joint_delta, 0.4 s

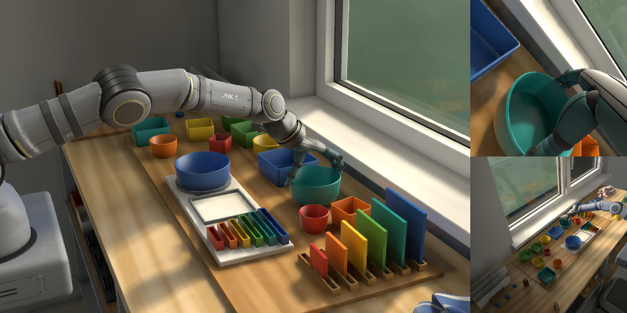R joints 7 66 27 50 -48 33 28, 718 53 64, 4 -5 -100, 100 1 4, 81, tips 13 -22 96, 18 100 98, 4 100 99. Torso joints 536. Base. Camera 134 -1038 651, 32 86 -39, 93 -36 -4

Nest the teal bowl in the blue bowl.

R534345551672486512530500t499506503i499487505m501491502 B500500500
